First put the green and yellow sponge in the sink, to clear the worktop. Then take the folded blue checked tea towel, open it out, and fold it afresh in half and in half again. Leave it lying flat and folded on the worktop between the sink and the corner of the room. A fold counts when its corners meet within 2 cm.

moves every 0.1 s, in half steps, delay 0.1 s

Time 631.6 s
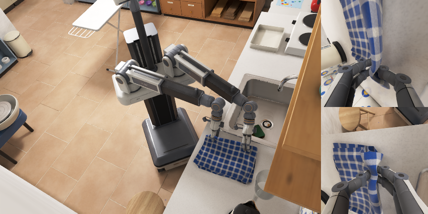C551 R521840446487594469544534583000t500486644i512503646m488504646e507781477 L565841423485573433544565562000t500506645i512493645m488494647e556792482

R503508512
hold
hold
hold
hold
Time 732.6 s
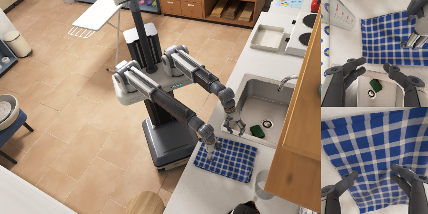C551 R519843421519598493552497586070t500456645i512543646m488542647e490782444 L550814431520590461415536539035t500526646i512474647m488474647e526762477

R470484500500502485500 L512534414475474506500t500490497i500510498m500511498
R456488500501502478500 L507540411476476509500t500496499i500502499m500503499
R450492500501500474500 L503544409476476509500t500490497i500507498m500507498
R445496500500500471500 L503546409474476508500t500504502i500498501m500497501
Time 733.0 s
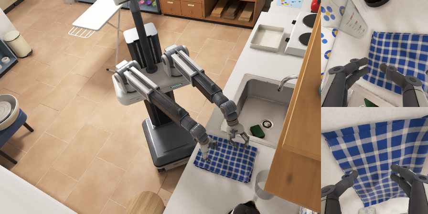C551 R513841421530595493552490585069t500456645i512543646m488543647e481782444 L553821414522585452408535520023t500520644i512479646m488480646e527769468

R444494497500502471500 L503546409474478508500i500498501
R444494497499502473500 L502544411474478510500t500506502
R446496498501502474500 L502544411474476510500
R450496499500502476500 L502542418476478509500
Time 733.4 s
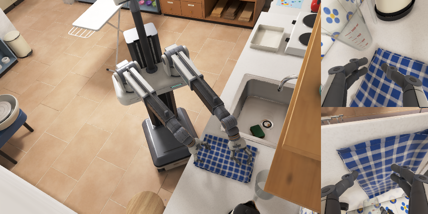C551 R501840420550586492550479584069t500456645i512543646m488543647e457786446 L554832393526576441404529495029t500524646i512478646m488478647e527784452

R454496499501500478500 L502536426480482506500
R465496500499500482500 L503528444483486503500
R474496499499500487500 L501518459488488503500
L499508478
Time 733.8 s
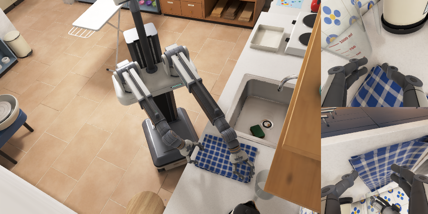C551 R494840419560579492547473584069t500456645i512543646m488543647e445789447 L555839380530570435405524482029t500524645i512478646m488478647e526793443

R495498502501500498500 L499500493497498501500
hold
hold
hold
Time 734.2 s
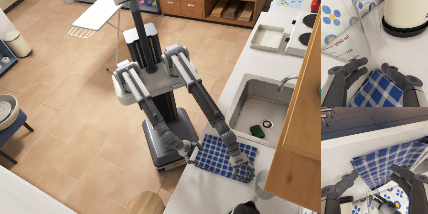C551 R493840419561579492547472584069t500456645i512543646m488543647e444789446 L555839379531569435405523480029t500524645i512478646m488478647e526793442

hold
hold
R501498503 L501496503
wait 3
L489502504497492507500
L482510505493484515500
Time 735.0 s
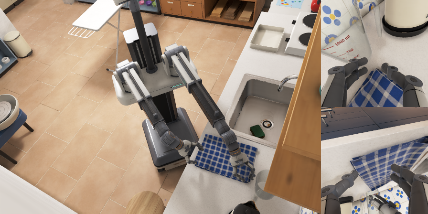C551 R494840420561579492547472584069t500456645i512543646m488542647e444789447 L555839379531569435405523480029t500524645i512478646m488478647e526793442

L483518503490482517500
L490520502491484516500
L497520501495490511500
L502516501
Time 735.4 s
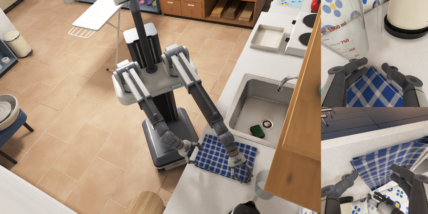C551 R494840420561579492547472584069t500456645i512543646m488542647e444789447 L552843380530569435406512469029t500524645i512478646m488478647e524796443

L505514502
L505510502
hold
hold
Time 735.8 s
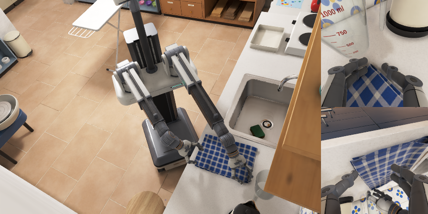C551 R494840420561579492547472584069t500456645i512543646m488543647e444789447 L553847379530569435406510467029t500524645i512478646m488478647e525800443

hold
L499498502
hold
L499500502
L499500502
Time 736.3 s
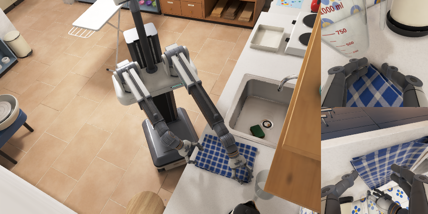C551 R494840420561579492547472584069t500456645i512543646m488543647e444789447 L553847379530570435406510467029t500524645i512478646m488478647e525800443

L499502502
hold
L499500502
hold
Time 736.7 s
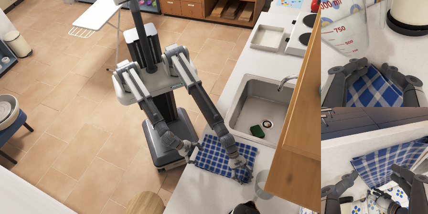C551 R494840420561579492547472584069t500456645i512543646m488542647e444789447 L553848380530570435406510467029t500524645i512478646m488478647e525800443

hold
hold
L497486501
L497474501
L499462502
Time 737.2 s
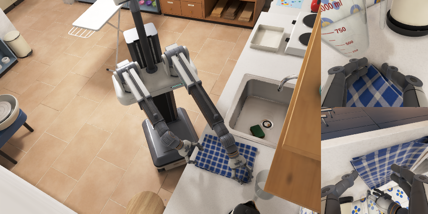C551 R494840419561579492547472584069t500456645i512543646m488543647e444789447 L553846379530569435406510467029t500524645i512478646m488478647e525799443

L499456502
L499460502
L499470502
hold
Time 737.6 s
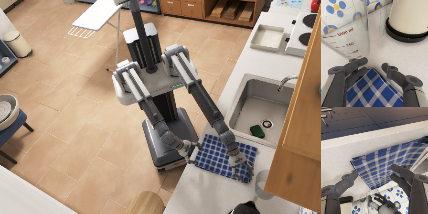C551 R494840420561579492547472584069t500456645i512543646m488542647e444789447 L553839379530570435406510467029t500524645i512478646m488478647e525793443

hold
L499496502
hold
L498496504
L494492517506504496500
L490486533511510494500
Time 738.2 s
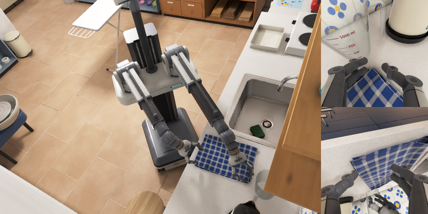C551 R494840419561579492547472584069t500456645i512543646m488543647e444789447 L553839380530570435406510467029t500524645i512478646m488478647e525792443

L483480554517516490500
L478476569524520486500
L475476576528522486500
L473476575528522486500
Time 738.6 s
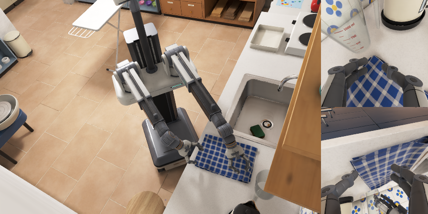C551 R494840420561579492547472584069t500456645i512543646m488542647e444789447 L549835391528576441404521481029t500524645i512478646m488478647e523787450

L470480577528524486500
L466484577528524486500
L459488578527526488500
L454494578526526490500
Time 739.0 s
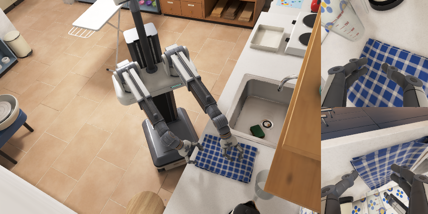C551 R494840419561579492547472584069t500456645i512543646m488542647e444789446 L542832409527584454406533506029t500524645i512478646m488478647e516779461

L450496578526528492500
L448498577526528492500
L449500576526526490500
L449502576526526490500
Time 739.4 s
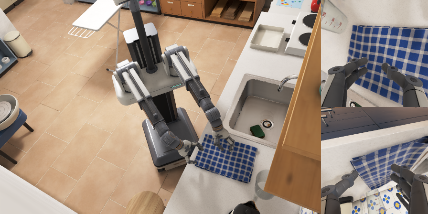C551 R494840419561579492547472584069t500456645i512543646m488543647e444789446 L533832423525590463411536527029t500524645i512478646m488478647e510777469

L449502576528526491500
L449504576526526492500
L448512573518518495500
L450518568
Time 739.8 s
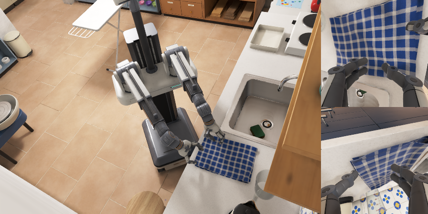C551 R494840419561579492547472584069t500456645i512543646m488543647e444789446 L521834440525594475421535550029t500524645i512478646m488478647e499776480

L460518555503502499500
L471514540
L484508521
L492502507
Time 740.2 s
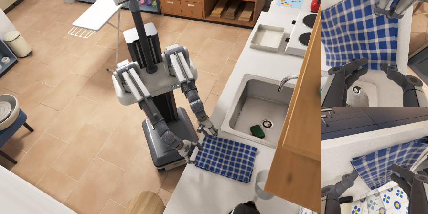C551 R494840420561579492547472584069t500456645i512543646m488542647e444789446 L515837449525594476422534551029t500524645i512478646m488478647e493779488

hold
hold
L501506512
L503516519
L501522518
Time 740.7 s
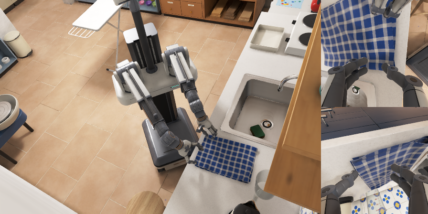C551 R494840419561579492547472584069t500456645i512543646m488543647e444789446 L515838450525594476421534551029t500524645i512478646m488478647e493781490

L499520513
L501520507
L500518504
L501518503
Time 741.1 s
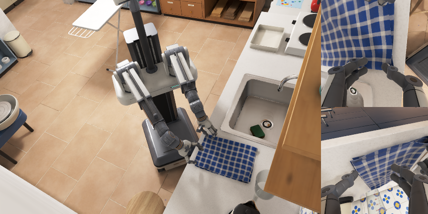C551 R494840420561579492547472584069t500456645i512543646m488543647e444789446 L515842452525594476421534551029t500524645i512478646m488478647e493783491

L499514502
L499508502
L499504502
hold
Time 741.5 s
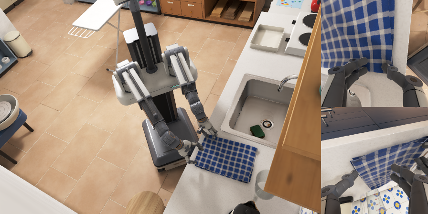C551 R494840420561579492547472584069t500456645i512543646m488542647e444789446 L515846452525594476421534551029t500524645i512478646m488478647e494786491

L499496502
L499488502
L499476502
L504460495
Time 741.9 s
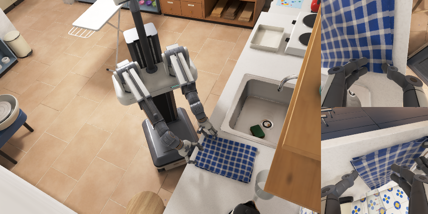C551 R494840420561579492547472584069t500456645i512543646m488542647e444789446 L515846452525594476421534551029t500524645i512478646m488478647e494786491

L509450491
L508462493
hold
hold
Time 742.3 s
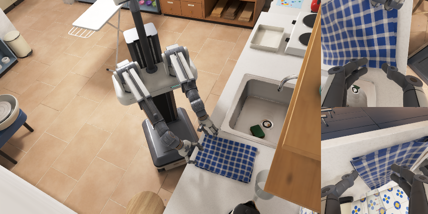C551 R494840420561579492547472584069t500456645i512543646m488543647e444789446 L516838451525594476421534551029t500524645i512478646m488478647e495780490

hold
R501492498496500505500t500492500i500508500m500509500 L500486504t500509500i500491500m500491500
R500488496492500514500t500483500i500517500m500517500 L500474509t500517500i500483500m500483500
R501482492487498525500t500475500i500521500m500524500 L502460514499500502500t500524500i500476500m500476500
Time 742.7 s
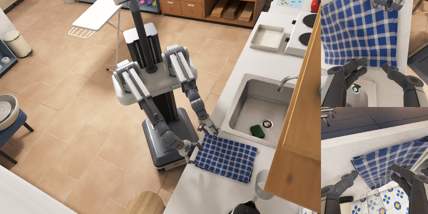C551 R494839419558581490548476585082t500450646i512549647m488549647e446788447 L516835451525594476421534551042t500531646i512471647m488471647e495778490

R503478488484498530500t500475500i500521501m500521501 L505450518t500527500i500473500m500472500
R504474486481498533500t500484500m500513500 L510446517t500528500i500472500m500472500
R504474486481498533500i500511499m500509499 L515448520t500529500i500471500m500472500
R503474488490500528500t500498500 L533444528504500502500t500518500i500482500m500482500
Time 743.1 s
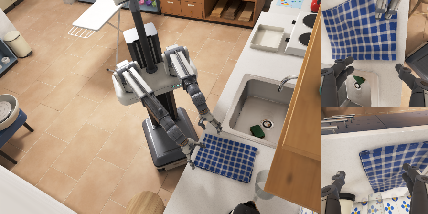C551 R494836416541589482549495587126t500426646i512570648m488570648e453782448 L518827454524594476421534551099t500559646i512443647m488443647e496772493

R501476487498502523500 L556438536505500504500i500488499m500488499
R501478487504500520500i500502500 L576438541506500507500t500505499
R499480487506500516500 L583442544505500509500t500503499
R499478487506500516500 L588444544505500509500
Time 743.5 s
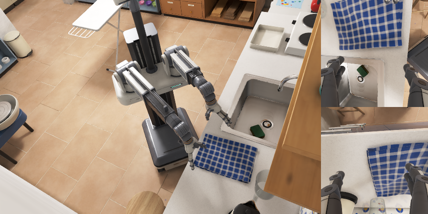C551 R494832413527594481549504587126t500425646i512574646m488573647e462775446 L530815461521595479420529552126t500574646i512427647m488427647e505762497

R499478488506502516500 L585446545506500507500m500499500
R500480489507502514500 L581450540506500507500
R500482489508500512500 L571454536506500507500
R501486492504500511500 L557462530505500504500
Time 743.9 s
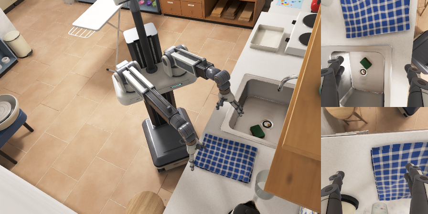C551 R494828410516597485549505587126t500425646i512574647m488573647e468770441 L548805469515597482419522554126t500575645i512427647m488426647e523753501

R500488496503500508500 L540472522504500502500
L518484513
hold
L497498501
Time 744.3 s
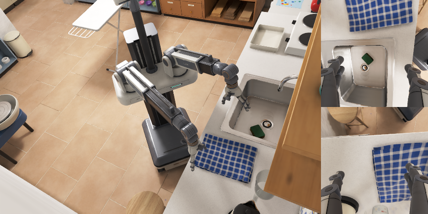C551 R494827409512598487549505587126t500425646i512574647m488573647e472768437 L555800473513598484418520554126t500575645i512427647m488426647e532748502

hold
L499498502
hold
R489490500500502500500
R470476498500504500500
R448458494501508503500
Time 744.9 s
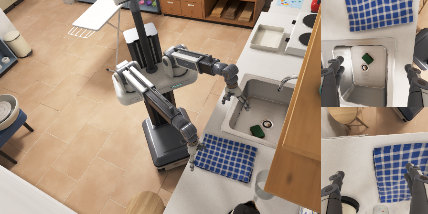C551 R493826409512598487550505587126t500425646i512574647m488573647e471768437 L555800473513598484418520554126t500575645i512427647m488426647e532748502

R427442492501510503500
R413432489501512503500
R406428489501512503500
R411430489501512503500
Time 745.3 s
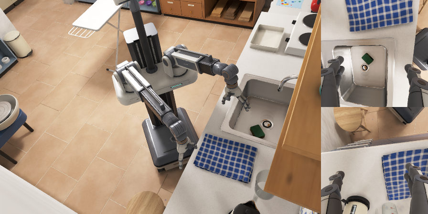C551 R478814407509599487556506583126t500425646i512574647m488574647e461759436 L555800473513598484418520554126t500575645i512427647m488426647e532748502

R419436490501512503500
R433448492501510503500
R450460495502508501500
R469472497502506501500
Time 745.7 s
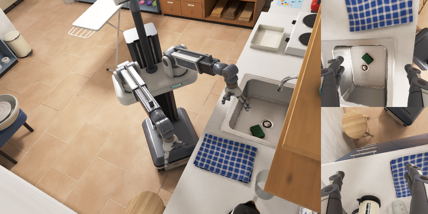C551 R462803405507599487562506578126t500425646i512574647m488574647e448748435 L555800473513598484418520554126t500575645i512427647m488426647e532748502

R485486500
hold
hold
hold
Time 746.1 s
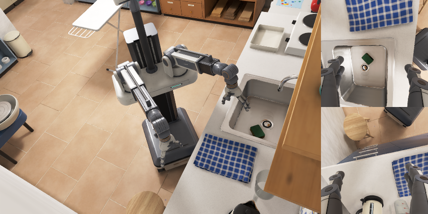C551 R460800404506599488563505577126t500425646i512574647m488574647e445746434 L555800473513598484418520554126t500575645i512427647m488426647e532748502

hold
hold
hold
hold
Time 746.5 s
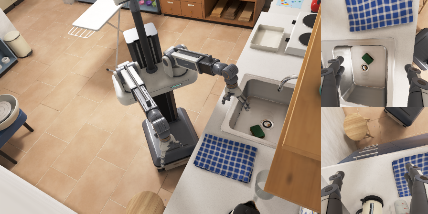C551 R460800404506599488563505577126t500425646i512574647m488574647e445746434 L555800473513598484418520554126t500575645i512427647m488426647e532748502

hold
hold
hold
hold
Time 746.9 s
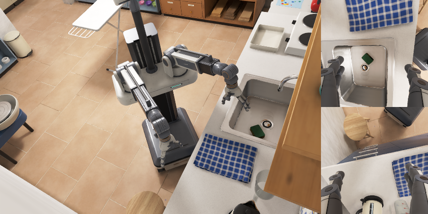C551 R460800404506599488563505577126t500425646i512574647m488574647e445746434 L555800473513598484418520554126t500575645i512427647m488426647e532748502

done
